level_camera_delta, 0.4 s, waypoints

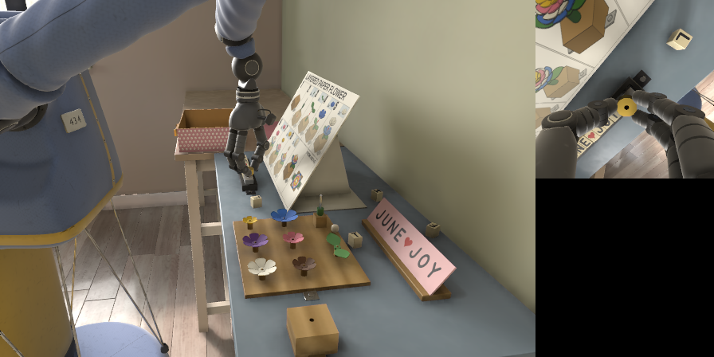R -51 374 1007, 0 100 1, -67 0 -75, 19, tips 0 -21 176, 15 20 178, -15 21 178. Camera 1235, 0 38 93, 100 0 0

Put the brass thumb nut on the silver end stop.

R500501499500591500485t500507498i500493498m500495499
